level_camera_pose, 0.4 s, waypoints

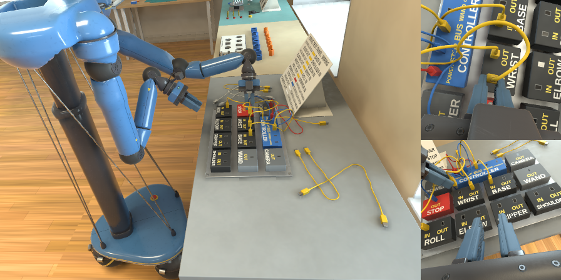R -112 629 1086, 77 61 -15, -21 2 -98, 25. L 115 705 1168, -3 87 -50, -100 0 7, 15. Base. Camera 807, -6 60 80, 100 9 0
R472657521577561485479502402025 L529676542497587450400500507015 B500500500

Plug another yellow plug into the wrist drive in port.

L528681543496584445400500507000
